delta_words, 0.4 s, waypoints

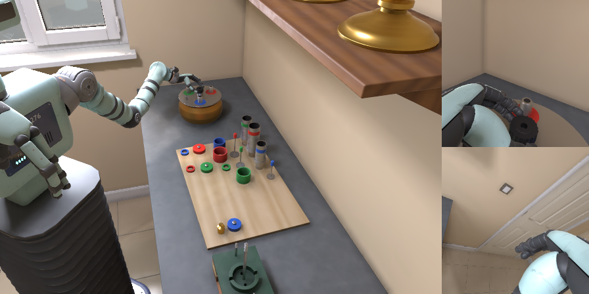R -237 287 312, 0 100 0, 91 0 -42, 81, tips 13 -10 103, 18 89 104, 3 90 105. L -104 771 1423, 70 62 -34, -44 0 -90, 36, tips 13 -15 105, 20 -64 105, 6 -64 105. Base. Camera 920, 0 62 79, 100 0 0

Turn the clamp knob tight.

R right 1 away 1 L right 1 ccw 3 close 7t500493500i500500500m500500500 B500500500
